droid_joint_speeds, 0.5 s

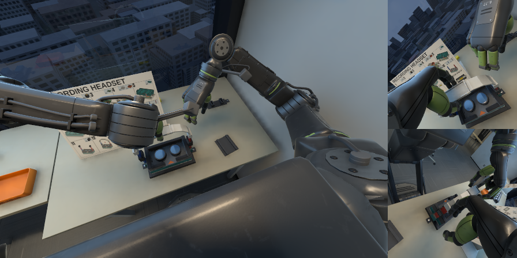R joints 53 42 -43 106 103 -99 -60, 377 -147 212, 1 0 -100, -49 87 0, 41, tips 14 19 125, 24 75 126, 7 75 125, -10 40 66, -21 39 60. L joints 102 17 -96 134 62 -96 118, 342 2 243, 1 -2 -100, -100 0 -1, 37, tips 15 -21 124, 24 -73 125, 6 -73 125, -10 -42 56, -22 -42 51. Torso joints 447. Base. Head -20 58. Camera 88 -25 622, 50 -18 -85, -34 -94 0

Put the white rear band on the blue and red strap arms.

[0.00, 0.00, 0.00, 0.00, 0.00, 0.00, 0.00, 0.57, 0.000, 0.000, 0.000, 0.000, 0.000, 0.000, 0.000, 0.000, 0.000, 0.000, 0.000, 0.000, 0.000, 0.000, 0.000, 0.00, 0.00, 0.01, 0.00, 0.01, 0.00, 0.00, 0.55, 0.000, 0.003, 0.000, 0.000, -0.003, 0.000, 0.000, -0.003, 0.000, 0.000, 0.003, 0.015, 0.000, 0.003, 0.007, 0.000, 0.000, 0.000, 0.000, 0.00, 0.00]
